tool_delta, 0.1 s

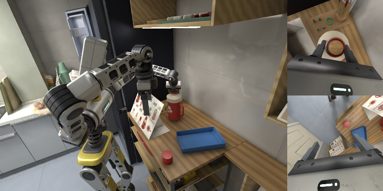R -19 313 526, 0 100 0, 11 0 99, 110. L 183 545 1068, 10 87 49, 98 1 -21, 58. Base. Camera 1630, -5 46 89, 99 12 0

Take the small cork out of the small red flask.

R501500500 L488512481491501514490 B500500500
